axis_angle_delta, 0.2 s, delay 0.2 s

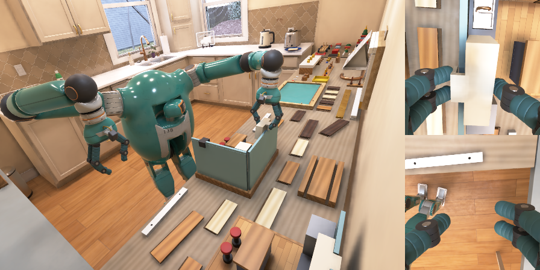R 402 -361 279, 1 0 -100, 25 -97 0, 45, tips 0 -32 145, 12 31 147, -12 31 146. L 553 178 228, -3 -10 -99, -97 -25 5, 36, tips 0 27 145, 12 -27 147, -12 -27 147. Base. Camera 994 -436 639, -71 49 -51, 63 77 -13

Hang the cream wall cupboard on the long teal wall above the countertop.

right position: 0.0 0.0 0.0; gripper: 4.6; thumb: 0.0 0.0 0.0; index: 0.0 0.0 0.0; middle: 0.0 0.1 0.0
left position: -0.1 0.1 -1.1; rotation: -0.82 -0.56 0.07 2.2; gripper: 2.1; thumb: 0.0 -1.1 -0.3; index: 0.0 0.9 -0.2; middle: 0.0 0.8 -0.2
base: 0.0 0.0 0.0
